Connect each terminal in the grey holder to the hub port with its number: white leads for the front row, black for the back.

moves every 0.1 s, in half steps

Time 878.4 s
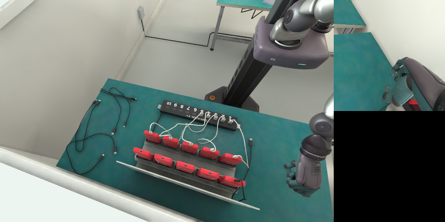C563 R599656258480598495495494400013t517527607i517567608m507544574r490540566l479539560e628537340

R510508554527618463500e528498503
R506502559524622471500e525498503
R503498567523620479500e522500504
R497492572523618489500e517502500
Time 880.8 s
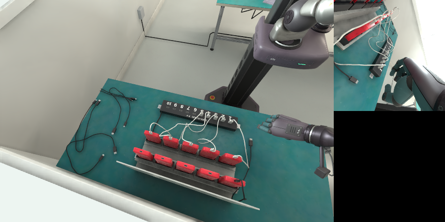C563 R591652303506590544405491530013t517527607i517567608m507544574r490540566l479539560e631542336

R499644502
R499628504500500500500
R499604504
R499566504
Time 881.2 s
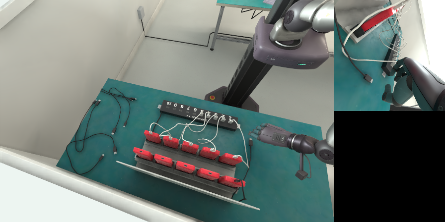C563 R591671303506589545405491530013t517527607i517567608m507544574r490540566l479539560e632555327

hold
hold
hold
hold
hold
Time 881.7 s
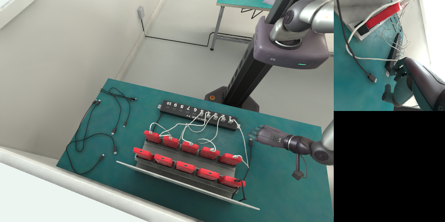C563 R591674303506590544405491530013t517527607i517567608m507544574r490540566l479539560e632558325

R493518492515496496500e481536481
R490538483529494491500
R487562478538492488500
R487576478538492488500
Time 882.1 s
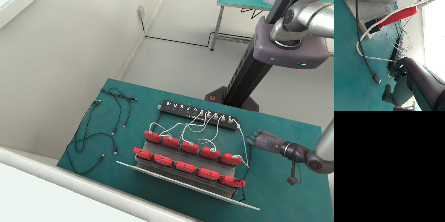C563 R590680301507583556404491526013t517527607i517567608m507544574r490540566l479539560e629566321

R489572484529494491500
R493560492
R497538498
hold
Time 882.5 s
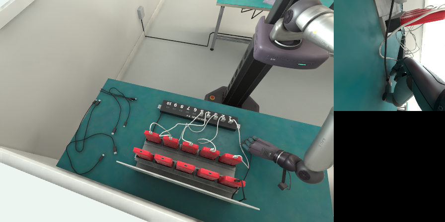C563 R589688300509576564403491523013t515527606i517567608m507544574r490540566l479539560e626580317

Rt501500500
Rt503504501i501495500
Rt503504501
hold
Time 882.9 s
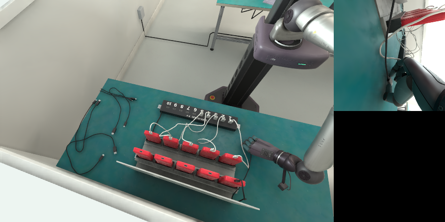C563 R589688299509576564403492523011t515528606i518564608m507544574r490540566l479539560e626580317

Ri500495500
hold
Rt503504500i501495500
Rt503499500i501495500
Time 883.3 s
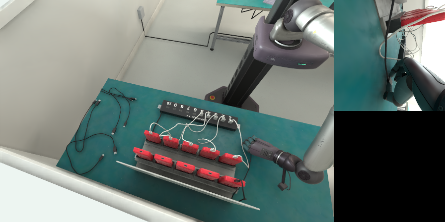C563 R589688299508576564403491523008t515530606i518562608m507544574r490540566l479539560e626580317

Ri501495500
Ri501494500
R502508504
Ri500494500
hold
Rt502502500i501497499
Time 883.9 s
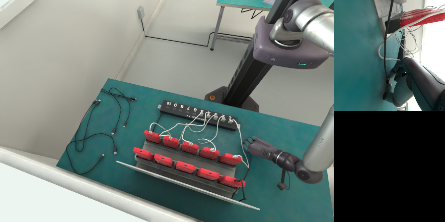C563 R588688300508576564403491523008t516528606i518559609m507544574r490540566l479539560e626581317

Rt502505499i501495497m500500497r500500497l500500498
Rl501500497
Rm500500497r500500497
Rm500500497r500500497l501501497
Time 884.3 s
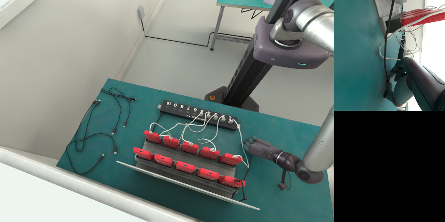C563 R589688300508576564403491523004t516532606i518560608m507544570r490540563l479539557e626581317

hold
Rm500500497r500500497l500500498
Ri501494498m500500497r500500497l500500498
hold
R499506504m500500497r500501498
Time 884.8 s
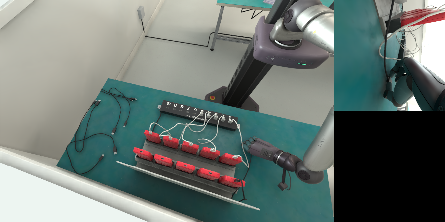C563 R589688299508576564403491523004t516532606i518560608m507544566r490540559l479540553e626581317

R499496504m500501498l500501499
R499484504
R499474504
R499466504i501494498r499502499
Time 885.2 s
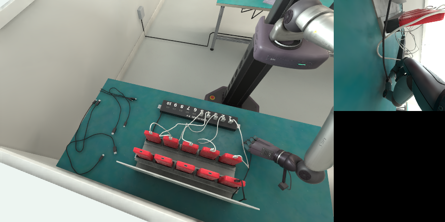C563 R589686300509576564403492523005t518532606i518559608m507545564r490541558l479541553e626579317

R500458503t500501499i501496499m500499501r499501500
R500458503m500499502r500500501l500500501
R499468502i501495499m500499503r500500502l500500502
R499480502r500500502
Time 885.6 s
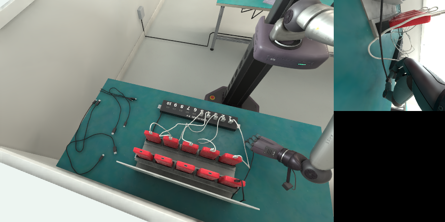C563 R589681300509576564403492523004t518532607i519558609m507544567r490542559l478541554e627574318

hold
hold
hold
hold
R499452504t500505498i501493497
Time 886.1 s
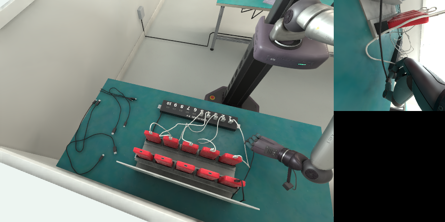C563 R589680300509576564403492523004t518531607i519558609m507544567r490542560l478541554e627574319

R498406506498500499500t500508496i501490495m500501499r500500499l501500499
R496364509489500494500t501509495i502490494m500501498r500501498l501500498e495378551
R493346512480500490500m500500497r500501497l500501498e487352572
R491342516471500486500t501511494i503488493m500500497l500501498
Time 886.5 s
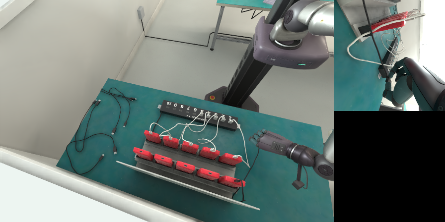C563 R589664300510579561403494523004t518532607i520558609m507544565r490542558l479541553e627559324

R489340519466500485500t501512493i502486491r500501498
R486340519465500484500t501514493i500484490l500500499
R482340521463500483500t502515491i500483488m500501499
R479340522462502484500t502518489i504481487
